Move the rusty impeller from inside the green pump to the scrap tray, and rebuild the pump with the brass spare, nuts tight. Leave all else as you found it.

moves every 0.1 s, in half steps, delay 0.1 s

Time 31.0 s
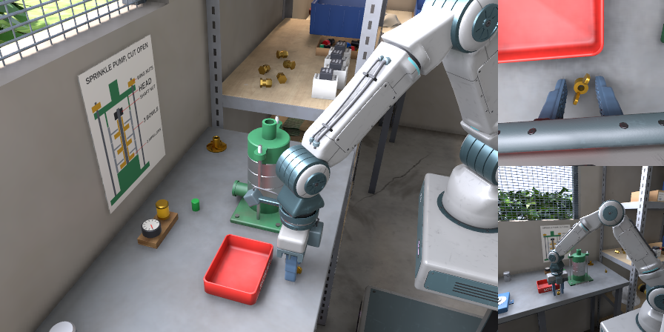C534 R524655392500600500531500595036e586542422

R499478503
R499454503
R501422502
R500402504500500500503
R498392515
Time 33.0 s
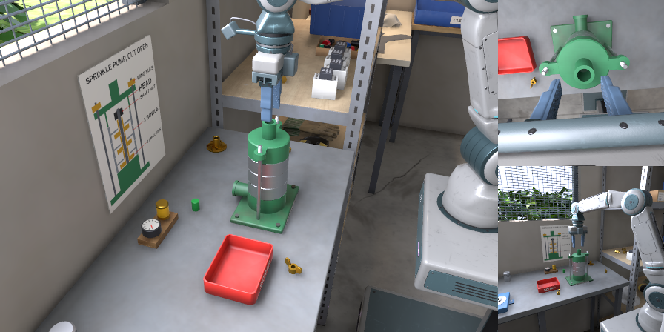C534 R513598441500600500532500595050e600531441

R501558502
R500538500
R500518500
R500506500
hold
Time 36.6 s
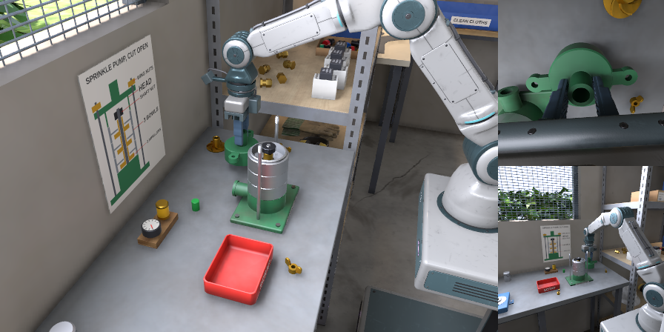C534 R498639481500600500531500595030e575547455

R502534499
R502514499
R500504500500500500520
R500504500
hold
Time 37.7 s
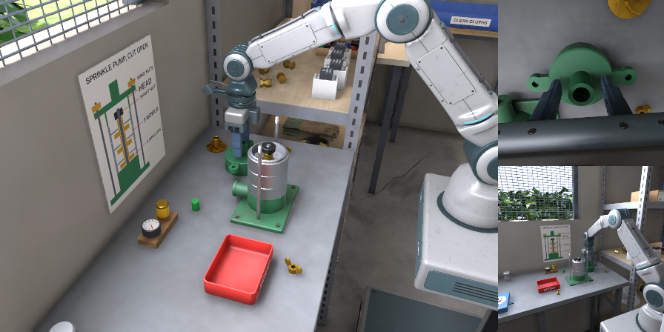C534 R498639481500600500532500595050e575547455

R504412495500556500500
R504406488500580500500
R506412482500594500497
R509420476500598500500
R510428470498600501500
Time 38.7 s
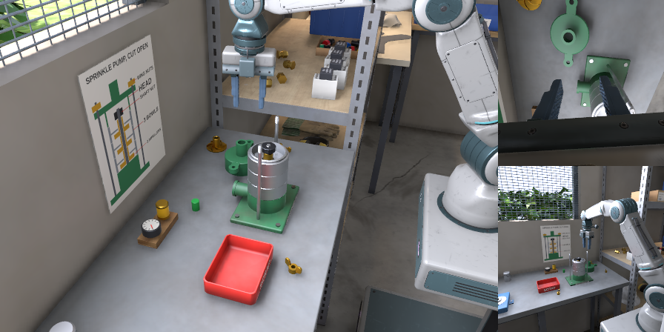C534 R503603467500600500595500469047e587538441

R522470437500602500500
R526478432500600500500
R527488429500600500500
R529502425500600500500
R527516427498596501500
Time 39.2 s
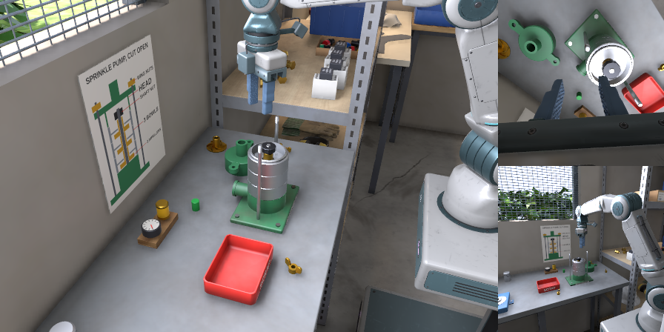C534 R509599450500600501537501407044e595534432

R521532442498580501500
R513546464500562500500e507504458
R506560482500538500500e494512452
R501568490500516500500
R500558500
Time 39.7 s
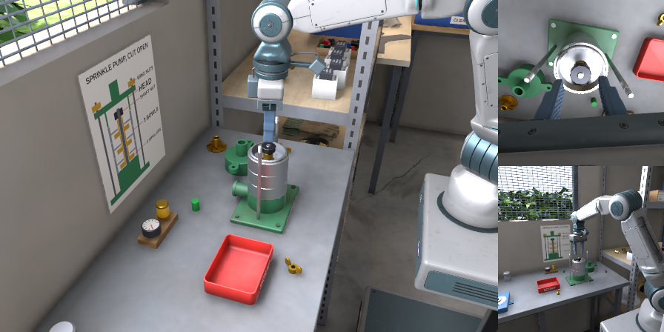C534 R513611441500600500491500400044e597535423

R499542503
R500522500
hold
R501502502
hold
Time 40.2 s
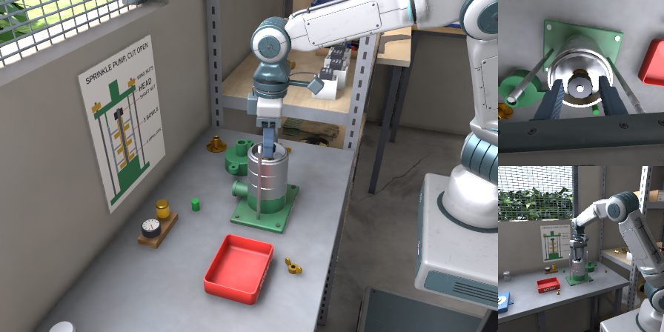C534 R513617441500600500491500400044e596536422

R500500500
hold
R501498502500500500460
R501500502500500500460
R501500502500500500460
R500500500500500500490
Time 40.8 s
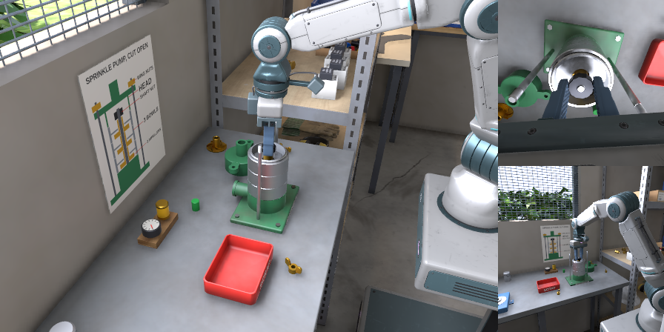C534 R513617441500600500491500400030e596536422

R500500500500498500490
R501500502500466500490
R501500502500420500500
R501500502502388499500
R501500502502380499500
R501500502502378499500
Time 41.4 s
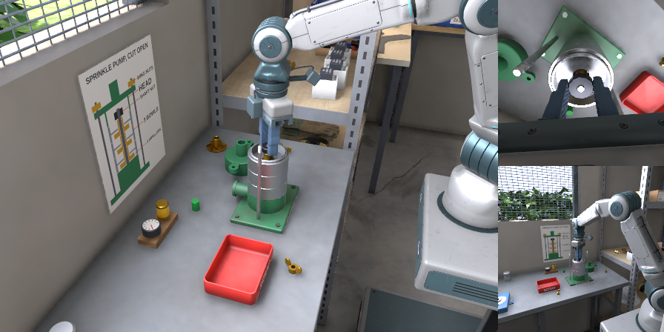C534 R513617441500600500555500416030e596534427

R501500502502378499500
R501500502502378499500
R501500502502378499500
R501500502500378500500
R501500502500378500500
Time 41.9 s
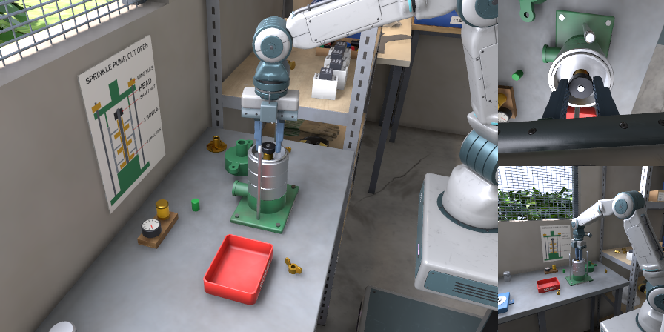C534 R513617441500600500600500508030e597533433

R501500502502378499500
R501500502502376499500
R501500502502378499500
R501500502502378499500
R501500502502378499500
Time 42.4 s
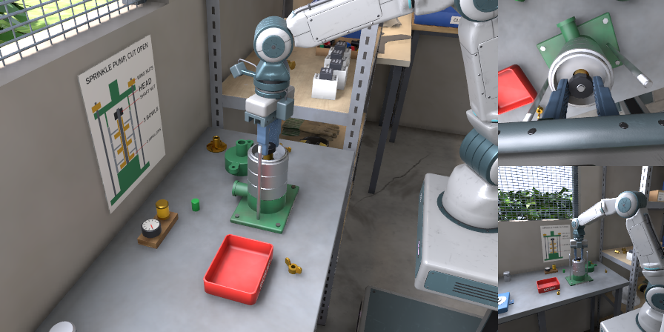C534 R513617441500600500541500591030e597533437

R501500502502378499500e498500508
R501500502502378499500
R501500502502378499500
R501500502502376499500
R501500502502376499500
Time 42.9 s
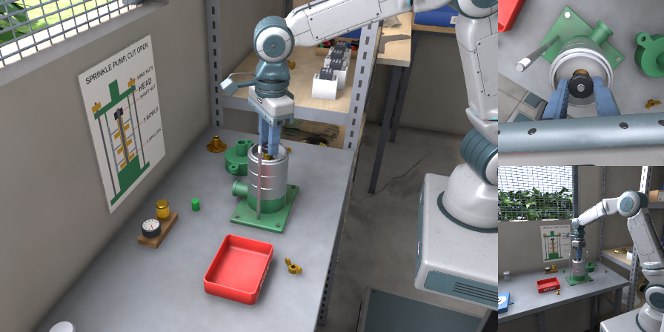C534 R513617441500600500439500580030e597533441

R499500503503378501500
R499500503503378501500
R499500503501378502500
R499500503500378500500
R499500503501378502500
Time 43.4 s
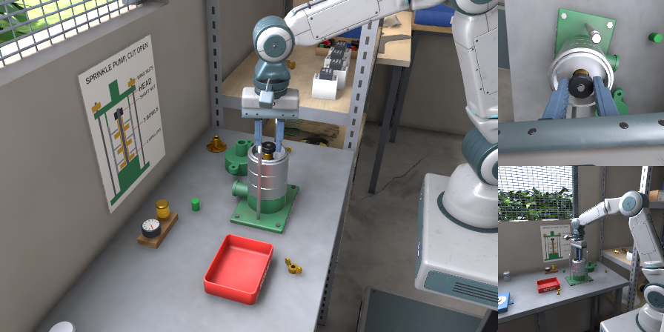C534 R513617441500600500401500485030e596533445

R499500503501378502500
R499500503500378500500
R499500503500378500500
R499500503501402502500e501500506
R499500503501438502500
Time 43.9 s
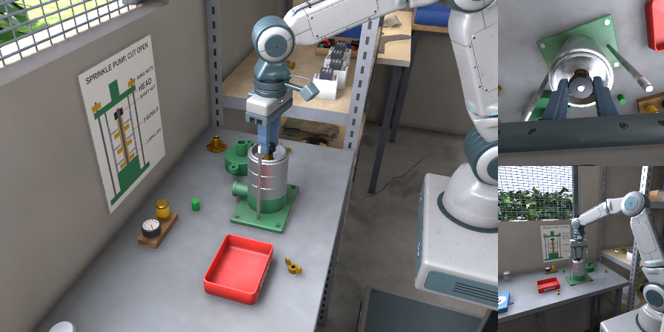C534 R513617441500600500461500408030e596533448

R499500503501460502500
R499500503500468500500
R500500504500468500500
R500500504500468500500
R502500503500468500500e498500513
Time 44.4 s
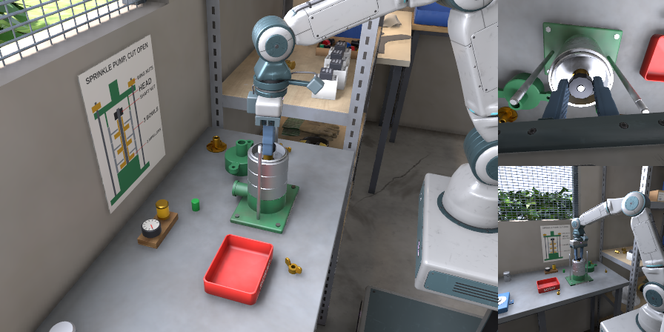C534 R513617441500600500492500400030e596533449

R500500504500472500500e497504533
R500500504500484500500
hold
hold
R500500504500500500514
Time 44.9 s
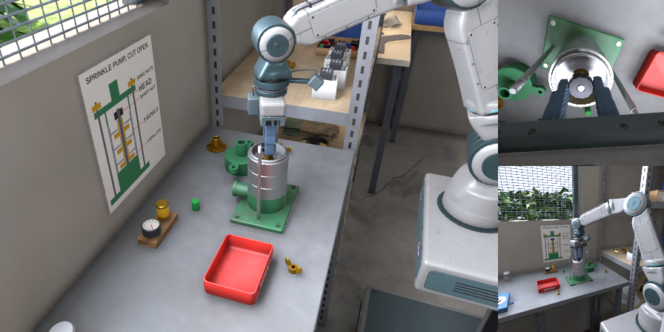C534 R513617441500600500505500400030e596534453

hold
hold
hold
R501500497500512500500
R502500499500554500500
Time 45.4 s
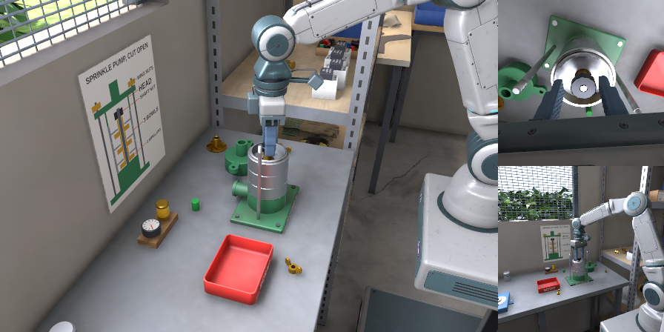C534 R513617442500600500503500400044e596533454

R500500500500596500500
R499500498500618500500
R499500498500620500500
R500500500500622500500
R500498500500622500500
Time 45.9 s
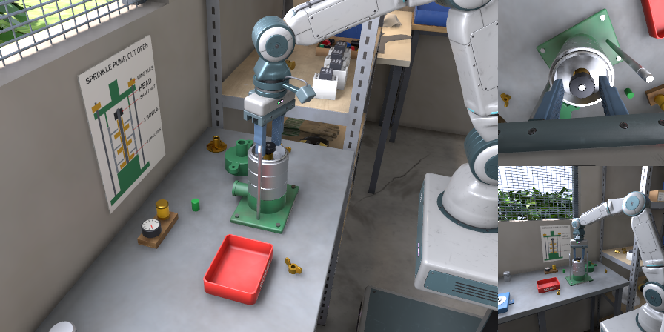C534 R513617441500600500420500440044e596533449

R500498500500622500500
R500500500500622500500
R500500500500622500500
R500500500500622500500
R500500500500622500500
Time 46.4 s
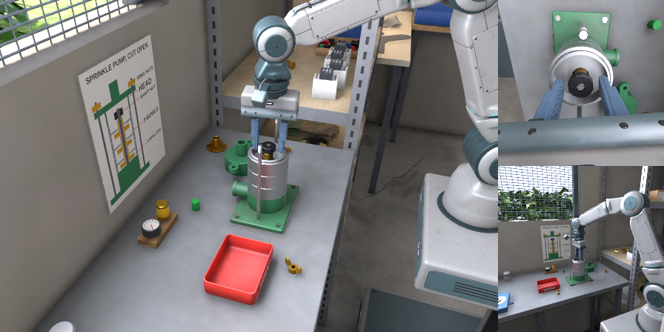C534 R513616441500600501409500541044e597533445

R500500500500622500500
R500500500500622500500
R500500500500622500500
R500500500498622501500
R500500500498622501500
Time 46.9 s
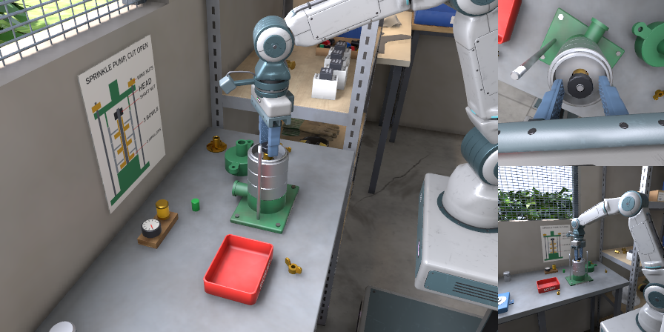C534 R513617441500600501492499600044e597533442

R502500499500622500500
R500500500500622500500
R500500500500622500500
R501500502498622501500
R501500502500622500500
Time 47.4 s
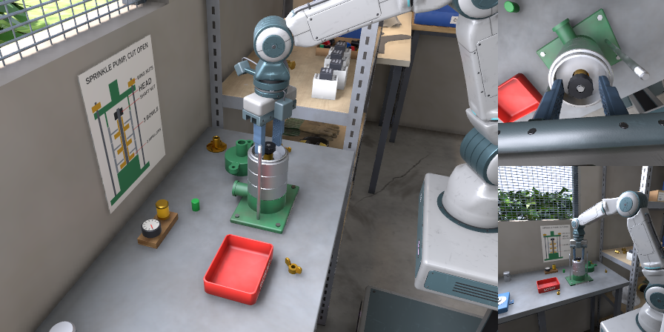C534 R513617441500600501584500555044e597533438

R500500500500622500500
R499500498500622500500
R500500500498622501500
R500498500498622501500
R500500500500622500500
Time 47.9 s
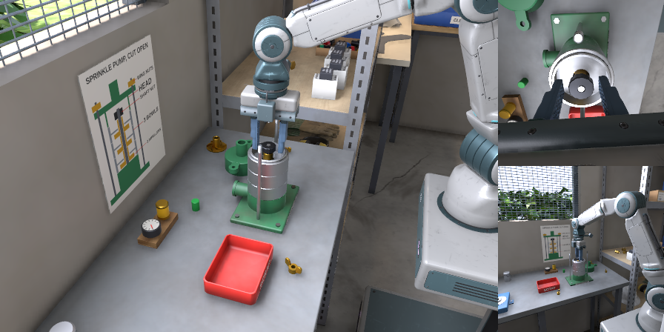C534 R513617441500600500588500453044e597533434

R500500500500622500500
R500500500500616500500
R501500502500586500500
R500500500500556500500
R500500500500540500500
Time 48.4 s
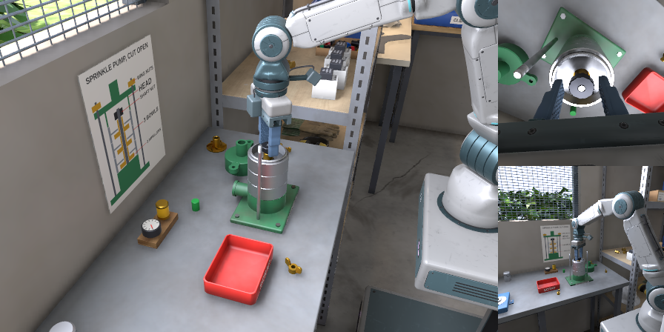C534 R513617441500600500523500403044e596534431

R502500499500536500500
R500500500500536500500
R500502500500536500500e499506475
R500500500500528500500e497510457
R501498497500514500500
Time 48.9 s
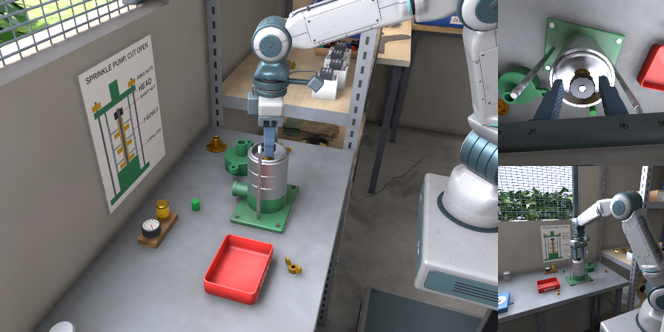C534 R513617441500600500493500400044e596535426

R500498500
hold
hold
R500500500500500500460
R500500500500500500460
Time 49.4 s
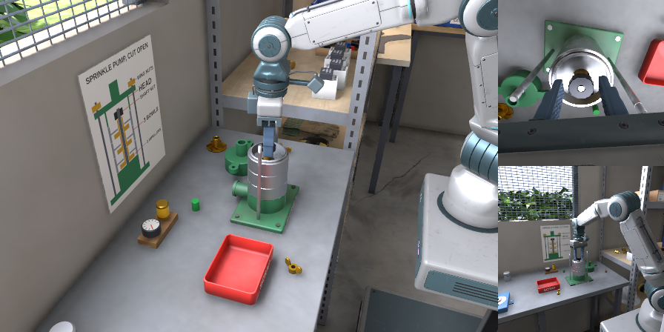C534 R513617441500600500491500400031e596535425

R501500502500500500469
hold
R500500500500478500500
R500500500502434499500
R500500500500396500500
R500500500500380500500
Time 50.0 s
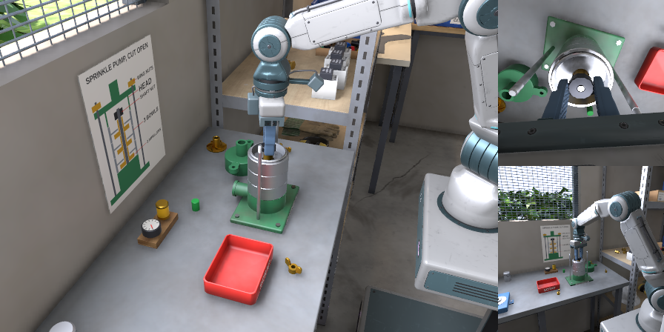C534 R513617441500600500520500402031e596534427

R500500500500378500500
R500500500500378500500
R500500500500378500500
R500500500500378500500
R500500500500378500500
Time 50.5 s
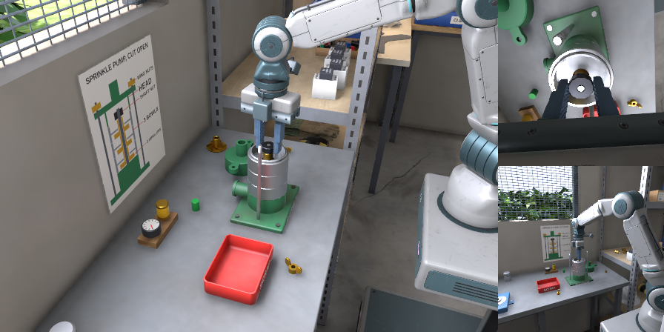C534 R513616441500600500595500470031e597533433

R500500500500378500500
R500500500500378500500
R500500500500378500500
R500500500500378500500
R500500500500378500500
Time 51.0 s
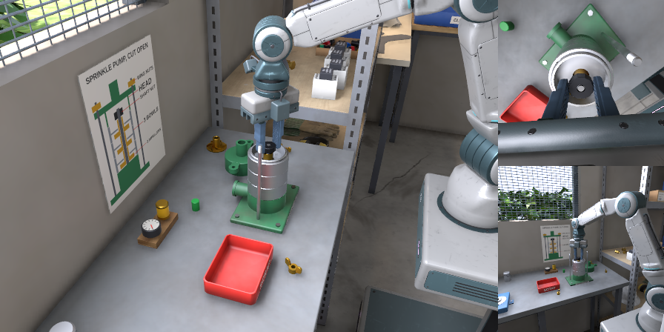C534 R513616441500600500572500569031e597533437

R500500500500378500500
R500500500500378500500
R500500500500376500500e501498506
R500500500501376502500
R500500500501378502500
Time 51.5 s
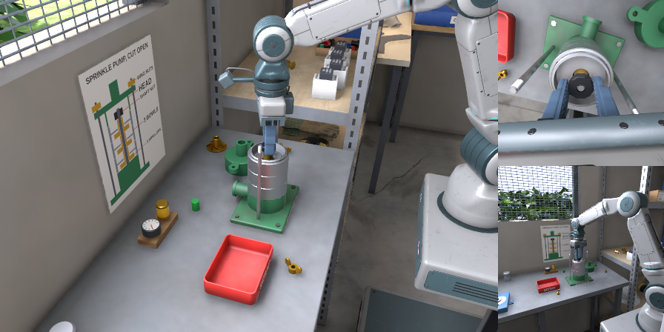C534 R513616441500600500474500596031e597532440

R500500500500378500500
R500500500502378499500
R500500500502378499500
R500500500500378500500
R500500500500378500500
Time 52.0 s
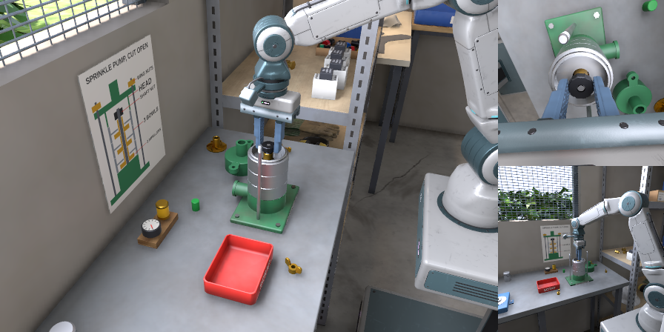C534 R513616441500600501403500523031e597533444

R500500500500378500500
R500500500500378500500
R500500500500378500500
R500500500500376500500
R500500500500390500500
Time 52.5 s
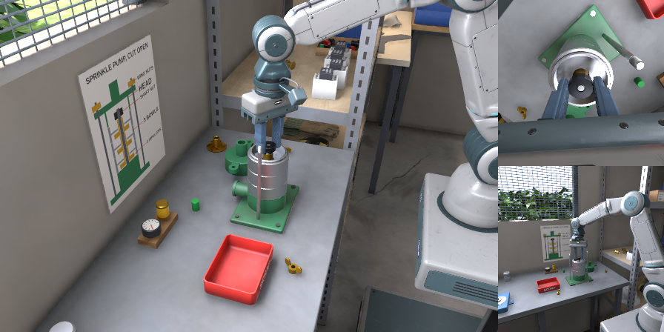C534 R513616441500600501433500426031e596533448

R500500500500420500500
R500500500500446500500
R500500500500456500500
R500500500500458500500
R500500500500458500500e498504515
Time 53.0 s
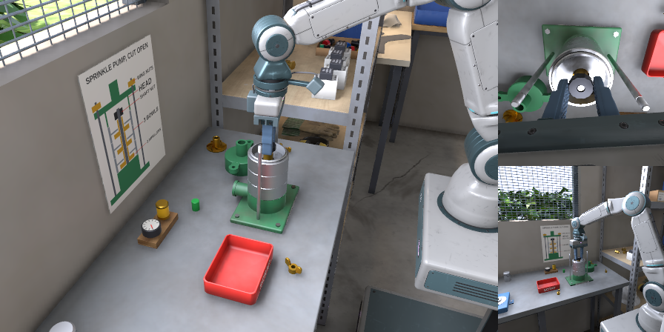C534 R513616441500600500488500401031e596533451

R500500500500470500500e498504523
R500500500500486500500
hold
hold
R500500500500500500513
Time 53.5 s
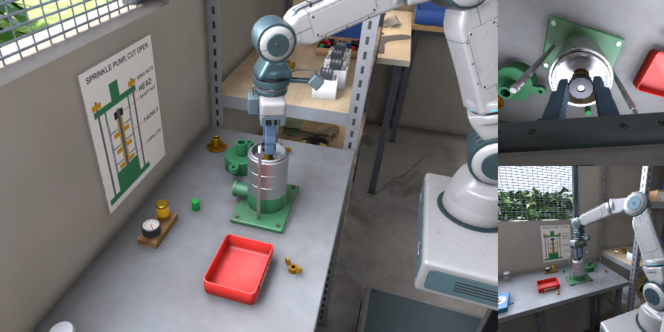C534 R513616441500600500505500400031e596534454

hold
hold
hold
R500500500500514500500
R500500500500558500500
